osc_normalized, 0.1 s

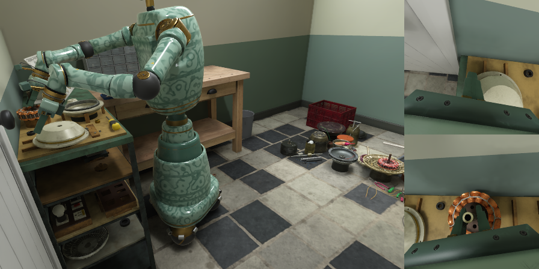R 660 -100 935, 54 16 -83, 29 -96 1, 21. L 621 254 921, 57 -3 -82, -5 -100 0, 0. Base. Camera 502 1223 1237, -43 -80 -42, -87 49 -5

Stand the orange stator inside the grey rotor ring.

[-0.005, 0.004, 0.002, 0.000, 0.000, 0.000, 0.99, 0.000, 0.000, 0.000, 0.000, 0.000, 0.000, 1.00, 0.000, 0.000, 0.000]
